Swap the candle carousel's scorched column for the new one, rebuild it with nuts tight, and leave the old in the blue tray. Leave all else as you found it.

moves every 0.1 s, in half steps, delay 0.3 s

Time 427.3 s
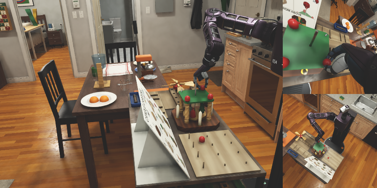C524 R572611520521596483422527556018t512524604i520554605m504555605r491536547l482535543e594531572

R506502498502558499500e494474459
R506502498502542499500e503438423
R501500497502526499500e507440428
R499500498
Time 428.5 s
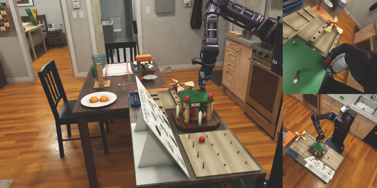C524 R572611520500597474500526597018t513524604i520555605m504555605r491536547l482535543e591514550

R500498494500382500500t499493501r500499503l500499503e518542577
R500498494500382500500t500496500i500503500m501503500r501497504l501498505e523548579
R500500494501382502500t500499500r500499505l500499503e530562585
R500500494501382502500e535572585
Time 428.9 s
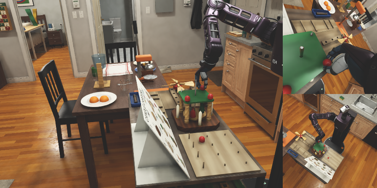C524 R572612520516596478444527578027t513520604i520559605m504559605r491536547l482535543e592521562

R500500496501382502500r500500503l500500501e538558571
R502500495500382500500l500500501e534544553
R503500492500380500500r500500502
R504498494502382499500l500500501
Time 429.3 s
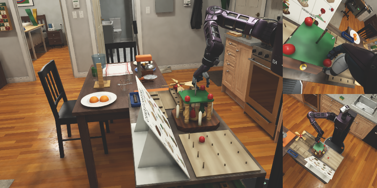C524 R572612520526596494406526521034t512516604i520563605m505562605r492534552l482534547e597533578

R504498494502382499500
R505500496500382500500r500500501l501500501
R505500496500382500500
R506500498500380500500
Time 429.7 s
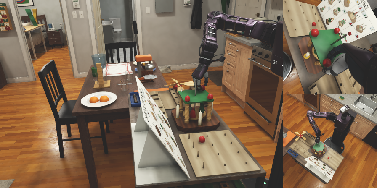C524 R572612520520596518427526437034t512516604i520562605m505562605r492534554l481534548e602538585

R506500498500380500500l500500501
R506500498500380500500e472520473
R506500500502380499500l500499501e468508463
R504500500502380499500e469498461
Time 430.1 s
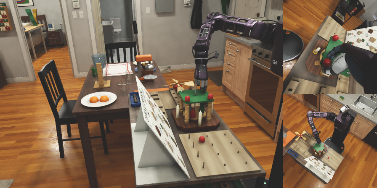C524 R572612520504596526486526404034t512516604i520562605m505562605r492534555l482534549e601540584

R504500500502382499500e469496456
R503498501500380500500e471474449
R503498503500382500500e476452445
R502498504502380499500e480440441
